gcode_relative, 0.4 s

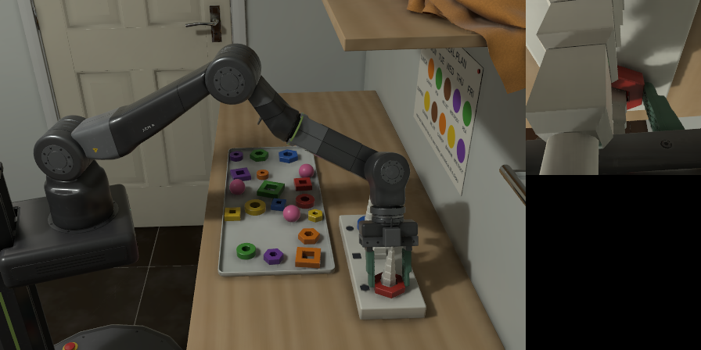R 645 -450 850, -13 -42 -90, 96 -29 0, 59. Base. Camera 154 -1232 1619, 25 83 -50, 95 -30 -3

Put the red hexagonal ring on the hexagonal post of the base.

G91 G1 X0.4 Y1.1 Z0.7 A0.0 B0.0 C0.0 S74.9
